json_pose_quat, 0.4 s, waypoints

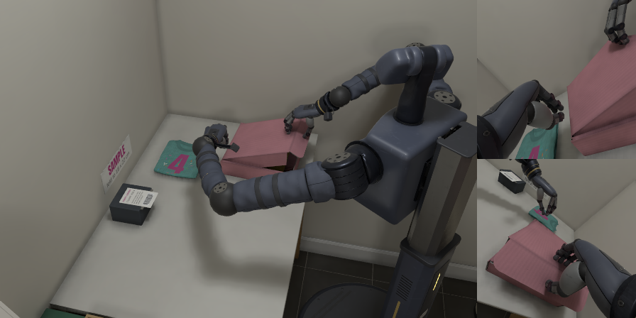R 508 -93 160, 14 8 -99, 84 52 17, 46, tips 15 16 124, 21 77 125, 5 77 125, -12 78 122, -27 80 109. L 668 128 134, 23 -44 -87, -54 68 -49, 2, tips 15 -36 125, 21 -51 126, 4 -54 126, -13 -51 122, -28 -55 109. Base. Camera -474 1068 1264, 58 -51 -63, -66 -75 0
{"right": {"position": [0.508, -0.093, 0.160], "rotation": [0.042, 0.485, 0.870, 0.072], "gripper": 0.046, "thumb": [0.015, 0.016, 0.124], "index": [0.021, 0.077, 0.125], "middle": [0.005, 0.077, 0.125], "ring": [-0.012, 0.078, 0.122], "little": [-0.027, 0.080, 0.109]}, "left": {"position": [0.668, 0.128, 0.134], "rotation": [0.042, -0.307, 0.916, -0.255], "gripper": 0.002, "thumb": [0.015, -0.036, 0.125], "index": [0.021, -0.051, 0.126], "middle": [0.004, -0.054, 0.126], "ring": [-0.013, -0.051, 0.122], "little": [-0.028, -0.055, 0.109]}, "base": [0.000, 0.000, 0.000]}

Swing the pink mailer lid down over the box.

{"right": {"position": [0.508, -0.092, 0.160], "rotation": [0.042, 0.485, 0.870, 0.071], "index": [0.021, 0.078, 0.125], "middle": [0.004, 0.077, 0.125]}, "left": {"position": [0.707, 0.121, 0.099], "rotation": [0.038, -0.318, 0.917, -0.237], "gripper": 0.000, "thumb": [0.015, -0.044, 0.123], "index": [0.020, -0.048, 0.124], "middle": [0.004, -0.049, 0.125], "little": [-0.027, -0.053, 0.109]}}
